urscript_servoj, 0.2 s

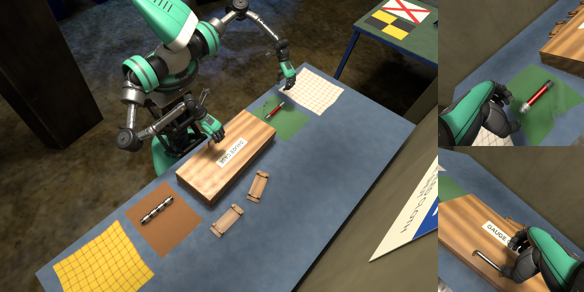R joints 59 47 -43 131 51 -92 53, 449 -100 995, -1 11 -99, 98 21 1, 40, tips 15 19 124, 21 74 125, 4 74 125, -13 75 122, -28 77 109. L joints 50 104 -49 110 108 -44 -6, 450 428 961, -2 -11 -99, -98 21 0, 40, tips 15 -19 124, 21 -74 125, 4 -74 125, -13 -75 122, -27 -76 109. Torso joints 236. Base. Camera 1019 -678 2069, -39 41 -82, 71 71 2
servoj([1.0278, 0.8226, -0.7555, 2.2880, 0.8961, -1.5974, 0.9253]) # right
rq_move(150) # right
set_thumb([0.015, 0.019, 0.124]) # right
set_index([0.021, 0.074, 0.125]) # right
set_middle([0.004, 0.074, 0.125]) # right
set_ring([-0.013, 0.075, 0.122]) # right
set_little([-0.028, 0.077, 0.109]) # right
servoj([0.8659, 1.8174, -0.8618, 1.9181, 1.8763, -0.7609, -0.0964]) # left
rq_move(148) # left
set_thumb([0.015, -0.019, 0.124]) # left
set_index([0.021, -0.074, 0.125]) # left
set_middle([0.004, -0.074, 0.125]) # left
set_ring([-0.013, -0.075, 0.122]) # left
set_little([-0.027, -0.076, 0.109]) # left
set_torso([0.236])
set_base([0.000, 0.000, 0.0000])

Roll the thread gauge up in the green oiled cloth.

servoj([1.0296, 0.8202, -0.7574, 2.2881, 0.8945, -1.5999, 0.9266]) # right
set_thumb([0.015, 0.020, 0.124]) # right
set_index([0.021, 0.075, 0.125]) # right
set_little([-0.027, 0.076, 0.109]) # right
servoj([0.8666, 1.8182, -0.8638, 1.9167, 1.8800, -0.7598, -0.1003]) # left
rq_move(147) # left
set_ring([-0.012, -0.074, 0.121]) # left
set_base([-0.002, 0.042, -0.0012])
